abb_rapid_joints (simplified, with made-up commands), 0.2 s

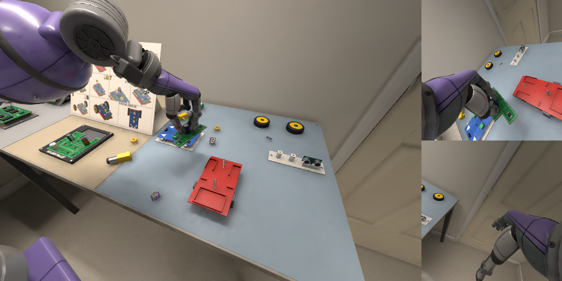R joints 149 67 -74 99 -94 95 -149, 518 -331 268, 0 0 -100, 100 0 0, 96, tips 15 -12 123, 21 106 124, 4 106 125, -13 107 122. L joints 134 86 -75 135 89 -74 32, 422 254 128, 0 -1 -100, -94 33 0, 9, tips 15 -32 125, 23 -56 125, 6 -56 126, -10 -41 62. Torso joints 301. Head 31 40. Camera 191 44 342, 65 40 -64, 52 -85 0
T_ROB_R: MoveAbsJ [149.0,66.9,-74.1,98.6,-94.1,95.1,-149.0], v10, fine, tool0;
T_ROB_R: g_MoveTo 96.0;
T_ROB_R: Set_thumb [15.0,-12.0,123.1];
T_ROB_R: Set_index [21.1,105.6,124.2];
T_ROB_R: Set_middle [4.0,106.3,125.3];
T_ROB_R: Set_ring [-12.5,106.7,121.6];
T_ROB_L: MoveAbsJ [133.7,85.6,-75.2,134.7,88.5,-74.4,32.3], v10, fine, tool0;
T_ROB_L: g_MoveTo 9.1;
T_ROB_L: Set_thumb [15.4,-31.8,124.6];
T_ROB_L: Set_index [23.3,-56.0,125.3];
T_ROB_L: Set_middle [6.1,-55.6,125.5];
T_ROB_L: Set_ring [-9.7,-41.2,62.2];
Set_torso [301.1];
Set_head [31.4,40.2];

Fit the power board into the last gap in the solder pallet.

T_ROB_R: MoveAbsJ [149.1,66.8,-74.1,98.7,-94.2,95.1,-149.0], v10, fine, tool0;
T_ROB_L: MoveAbsJ [131.8,94.4,-74.3,135.9,83.4,-77.4,39.1], v300, fine, tool0;
T_ROB_L: g_MoveTo 0.0;
T_ROB_L: Set_thumb [13.4,-35.8,123.5];
T_ROB_L: Set_index [23.5,-54.5,125.1];
T_ROB_L: Set_middle [6.0,-52.9,124.4];
T_ROB_L: Set_ring [-9.7,-41.2,61.1];
Set_head [31.3,40.1];
